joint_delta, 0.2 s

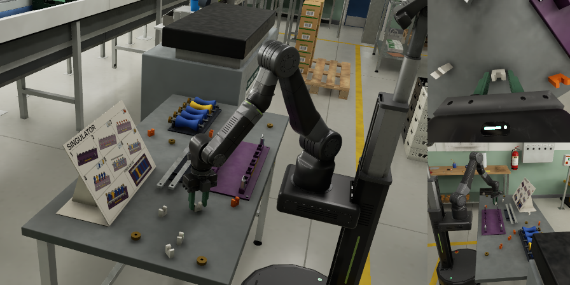R joints -48 46 92 0 42 91, 427 315 27, 0 0 -100, -68 -73 0, 40. Torso joints 484. Base. Camera 93 1577 916, 21 -87 -44, -96 -27 9

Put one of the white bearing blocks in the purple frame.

R500500500500501500460 B500500500
